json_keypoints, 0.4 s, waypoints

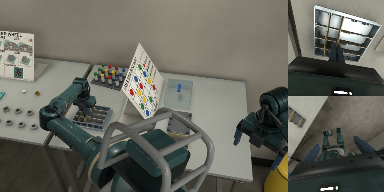R 328 -128 447, 0 0 -100, 0 -100 0, 110. L 242 708 53, 0 1 -100, 53 -85 -1, 1. Base. Camera -228 -261 1122, 50 54 -68, 72 -69 -2
{"right": {"points": [328.2, -128.4, 566.8, 328.2, -63.4, 446.8, 328.2, -193.4, 446.8]}, "left": {"points": [241.4, 707.1, 173.4, 247.2, 699.3, 53.4, 236.0, 717.1, 53.5]}, "base": [0.0, 0.0, 0.000]}

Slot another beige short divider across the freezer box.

{"left": {"points": [241.3, 707.1, 166.4, 246.8, 699.6, 46.3, 236.2, 716.6, 46.4]}, "base": [-0.2, 0.1, 0.000]}
